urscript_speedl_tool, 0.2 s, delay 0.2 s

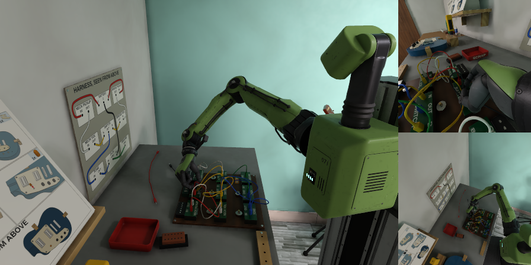R -25 574 825, 42 78 -47, -72 -4 -70, 0, tips 18 35 106, 19 54 109, 7 45 63, -10 43 55. Base. Camera 1412, -1 38 92, 100 2 0

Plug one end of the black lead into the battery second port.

speedl(in_tool([-0.009, 0.000, 0.013, -0.06, -0.01, 0.08]), a=5)
rq_move(255)
set_thumb([0.000, 0.000, 0.000])
set_index([0.000, 0.000, 0.000])
set_middle([0.000, 0.000, 0.000])
set_ring([0.000, 0.000, 0.000])
set_base([0.000, 0.000, 0.00])
